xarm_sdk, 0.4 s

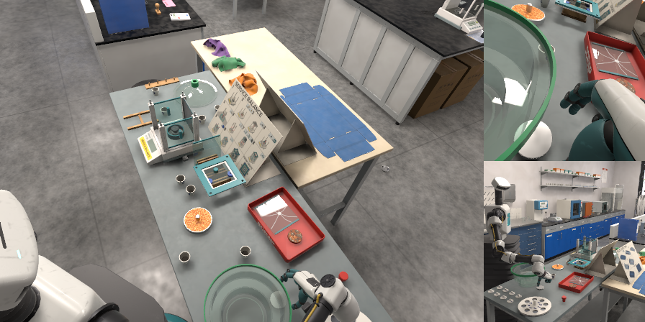R 418 -396 58, -21 27 -94, 70 71 5, 74, tips 15 2 124, 24 91 125, 6 91 126, -10 40 66, -21 39 60. Base. Camera 25 -347 1123, 59 26 -76, 47 -88 6
arm.set_servo_cartesian([418.2, -395.5, 57.7, 176.8, -19.9, 136.7])
arm.set_gripper_position(655)
arm.move_thumb(15.3, 2.2, 124.2)
arm.move_index(23.6, 91.3, 125.2)
arm.move_middle(6.2, 91.0, 125.6)
arm.move_ring(-9.6, 39.8, 66.4)
arm.move_little(-21.4, 39.1, 59.7)
base.move(0.0, 0.0, 0.0)

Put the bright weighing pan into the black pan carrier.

arm.set_servo_cartesian([398.5, -376.7, 23.4, 176.3, -20.2, 136.8])
arm.move_thumb(15.4, 2.3, 124.3)
arm.move_index(24.0, 91.5, 125.7)
arm.move_middle(6.1, 91.1, 125.6)
arm.move_little(-21.2, 39.1, 59.8)
base.move(0.0, 0.1, 0.0)
